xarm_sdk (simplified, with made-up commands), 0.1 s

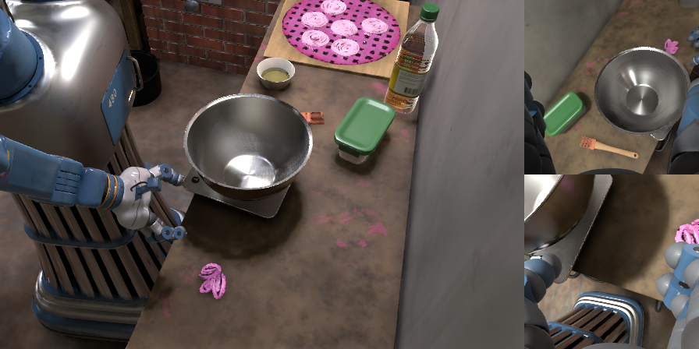R 344 -260 121, 68 31 -67, 11 -94 -33, 79, tips 0 -51 116, 15 50 118, -15 50 118. L 421 25 400, 46 -73 -51, -89 -39 -23, 115, tips 0 72 116, 15 -71 117, -15 -71 117. Camera 548 -742 858, -5 61 -79, 100 10 1
right.set_servo_cartesian([344.3, -260.0, 121.1, -153.3, -41.9, -12.1])
right.set_gripper_position(583)
right.move_thumb(0.0, -51.2, 116.4)
right.move_index(14.9, 49.9, 117.6)
right.move_middle(-15.1, 50.1, 117.7)
left.set_servo_cartesian([421.2, 24.6, 400.5, -155.5, -56.2, -86.9])
left.set_gripper_position(850)
left.move_thumb(0.0, 72.0, 115.6)
left.move_index(15.2, -70.7, 117.3)
left.move_middle(-15.2, -70.7, 117.3)

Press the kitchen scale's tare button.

right.set_servo_cartesian([333.7, -241.9, 105.8, -162.0, -48.1, -5.4])
right.set_gripper_position(596)
right.move_thumb(0.0, -52.3, 116.5)
right.move_index(14.9, 50.6, 117.6)
right.move_middle(-15.1, 50.7, 117.7)
left.set_servo_cartesian([421.0, 24.4, 400.4, -155.5, -56.2, -86.9])
